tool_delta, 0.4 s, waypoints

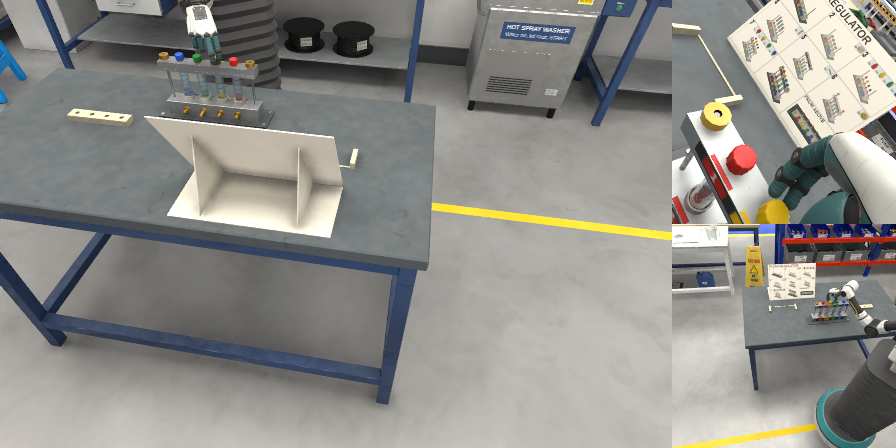R -353 614 1290, 1 100 -2, 34 -2 -94, 26, tips 17 26 124, 25 67 125, 6 66 125, -10 42 57, -22 42 52. Base. Camera 1663, 1 71 70, 100 -1 0

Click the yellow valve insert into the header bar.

R500501470500500500501t499500500i499500500m500502500r500499507l501498505 B500500500
